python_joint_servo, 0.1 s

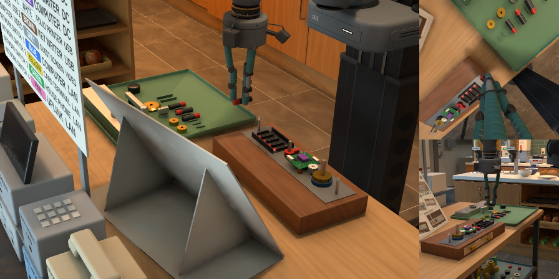R joints -29 19 26 125 -10 32 5, 495 129 949, 1 -1 -100, -4 -100 1, 22. Torso joints 813. Camera 1228 1229 1567, -44 -75 -49, -86 50 1
arm.servo_j([-0.512, 0.328, 0.456, 2.190, -0.166, 0.564, 0.096])
arm.gripper.move(0.022)
torso.move(0.813)

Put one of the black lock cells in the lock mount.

arm.servo_j([-0.601, 0.312, 0.486, 2.204, -0.135, 0.511, 0.210])
arm.gripper.move(0.011)
